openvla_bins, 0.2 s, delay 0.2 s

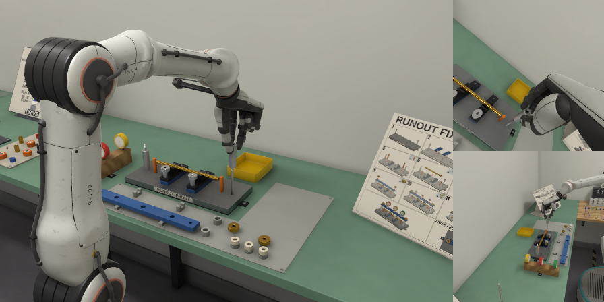R 16 -18 1201, 1 89 46, 42 -42 81, 11, tips 21 50 176, 35 82 179, 9 83 178, -14 61 80, -31 60 72. Base. Camera 651, 0 -91 -42

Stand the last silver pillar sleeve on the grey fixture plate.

128 131 130 128 128 128 0 128 128 128 128 128 128 128 128 128 128 128 128 128 128 128 128 128 128
